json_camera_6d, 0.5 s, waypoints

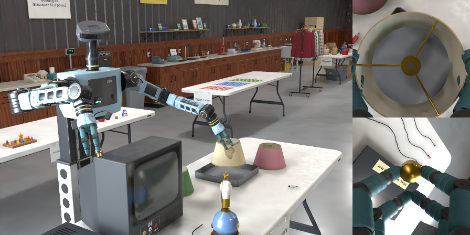R -288 116 1420, 26 93 -26, 9 -29 -95, 20, tips 19 -19 131, 19 18 131, -19 6 127, -19 -5 127. L 293 145 2342, 55 82 18, 0 21 -98, 112, tips 18 71 128, 19 -73 127, -19 -75 126, -19 74 126. Base. Camera 857, -2 -98 -22
{"right": {"position": [-0.288, 0.116, 1.420], "rotation": [0.960, -0.225, 0.164, 0.095, -0.289, -0.953], "gripper": 0.020, "thumb": [0.019, -0.019, 0.131], "index": [0.019, 0.018, 0.131], "middle": [-0.019, 0.006, 0.127], "ring": [-0.019, -0.005, 0.127]}, "left": {"position": [0.293, 0.145, 2.342], "rotation": [0.835, -0.537, -0.118, 0.000, 0.215, -0.977], "gripper": 0.112, "thumb": [0.018, 0.071, 0.128], "index": [0.019, -0.073, 0.127], "middle": [-0.019, -0.075, 0.126], "ring": [-0.019, 0.074, 0.126]}, "base": [0.000, 0.000, 0.000]}

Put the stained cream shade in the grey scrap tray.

{"right": {"position": [-0.287, 0.117, 1.419], "rotation": [0.960, -0.226, 0.164, 0.094, -0.289, -0.953], "gripper": 0.006, "thumb": [0.019, -0.004, 0.125], "index": [0.019, -0.007, 0.119], "middle": [-0.019, -0.005, 0.121], "ring": [-0.019, 0.005, 0.121]}, "left": {"position": [0.296, 0.210, 2.356], "rotation": [0.835, -0.537, -0.118, 0.000, 0.215, -0.977], "gripper": 0.112, "thumb": [0.018, 0.054, 0.133], "index": [0.020, -0.049, 0.134], "middle": [-0.018, -0.042, 0.135], "ring": [-0.018, 0.047, 0.134]}, "base": [0.000, 0.000, 0.000]}
